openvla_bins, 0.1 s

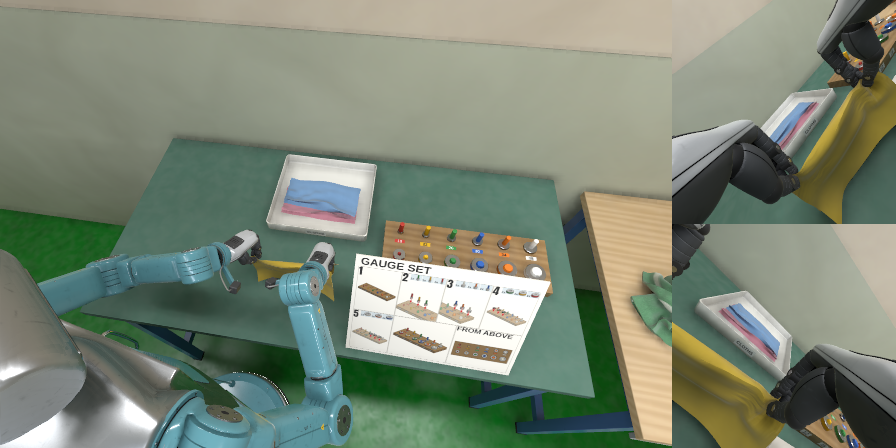R -26 112 950, 15 40 91, 31 -89 34, 0, tips 16 31 124, 21 46 124, 5 46 125. L -217 84 970, 13 40 91, -46 84 -30, 0, tips 16 -34 124, 22 -47 125, 4 -46 124. Base. Camera 1834, -2 -52 -86

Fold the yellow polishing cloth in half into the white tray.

128 122 127 130 129 127 0 128 128 128 128 128 128 128 128 128 128 122 127 132 130 128 0 128 128 128 128 128 128 128 128 128 128 128 128
